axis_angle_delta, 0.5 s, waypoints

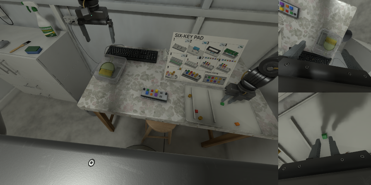R 484 -479 48, 0 0 -100, -29 -96 0, 25. L 587 235 325, 0 0 -100, 0 100 0, 110. Base. Camera 120 7 601, 56 5 -83, 10 -100 0

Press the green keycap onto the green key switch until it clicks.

right position: 0.0 0.0 -3.0
left position: 0.0 0.0 0.0
base: 0.0 0.0 0.0
